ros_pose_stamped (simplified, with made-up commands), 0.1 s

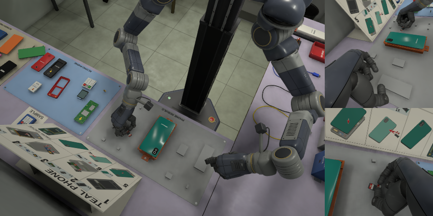R 512 -106 8, 10 26 -96, 93 -37 0, 1, tips 17 34 106, 18 58 108, 6 43 71, -10 41 63, -21 39 57. L 460 252 117, -29 -29 -91, -71 71 0, 17, tips 17 -24 106, 17 -69 108, 6 -43 74, -10 -41 66, -21 -39 59. Base. Camera 774 166 880, -44 -21 -87, -50 86 5
right_pose: {position: {x: 0.5118, y: -0.1064, z: 0.0080}, orientation: {x: -0.819, y: -0.558, z: -0.113, w: 0.079}}
right_gripper: {position: 0.0011}
right_thumb: {thumb_x: 0.0173, thumb_y: 0.0343, thumb_z: 0.1062}
right_index: {index_x: 0.0183, index_y: 0.0577, index_z: 0.1081}
right_middle: {middle_x: 0.0065, middle_y: 0.0433, middle_z: 0.0708}
right_ring: {ring_x: -0.0096, ring_y: 0.0410, ring_z: 0.0631}
right_little: {little_x: -0.0212, little_y: 0.0393, little_z: 0.0572}
left_pose: {position: {x: 0.4603, y: 0.2525, z: 0.1168}, orientation: {x: 0.373, y: -0.904, z: 0.081, w: 0.193}}
left_gripper: {position: 0.0170}
left_thumb: {thumb_x: 0.0172, thumb_y: -0.0243, thumb_z: 0.1064}
left_index: {index_x: 0.0172, index_y: -0.0692, index_z: 0.1080}
left_middle: {middle_x: 0.0059, middle_y: -0.0433, middle_z: 0.0738}
left_ring: {ring_x: -0.0096, ring_y: -0.0405, ring_z: 0.0663}
left_little: {little_x: -0.0214, little_y: -0.0389, little_z: 0.0593}
base: {forward: 0.0000, left: 0.0000, turn_left: 0.000}

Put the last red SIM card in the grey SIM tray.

right_pose: {position: {x: 0.5129, y: -0.1048, z: -0.0005}, orientation: {x: -0.819, y: -0.557, z: -0.114, w: 0.079}}
right_gripper: {position: 0.0000}
right_thumb: {thumb_x: 0.0173, thumb_y: 0.0356, thumb_z: 0.1052}
right_index: {index_x: 0.0183, index_y: 0.0560, index_z: 0.1072}
right_middle: {middle_x: 0.0065, middle_y: 0.0433, middle_z: 0.0710}
right_ring: {ring_x: -0.0097, ring_y: 0.0411, ring_z: 0.0631}
right_little: {little_x: -0.0209, little_y: 0.0393, little_z: 0.0573}
left_pose: {position: {x: 0.4604, y: 0.2524, z: 0.1168}, orientation: {x: 0.373, y: -0.904, z: 0.081, w: 0.193}}
left_gripper: {position: 0.0173}
left_thumb: {thumb_x: 0.0172, thumb_y: -0.0244, thumb_z: 0.1064}
left_middle: {middle_x: 0.0060, middle_y: -0.0435, middle_z: 0.0735}
left_ring: {ring_x: -0.0096, ring_y: -0.0406, ring_z: 0.0664}
left_little: {little_x: -0.0213, little_y: -0.0390, little_z: 0.0593}
base: {forward: 0.0001, left: 0.0001, turn_left: 0.000}
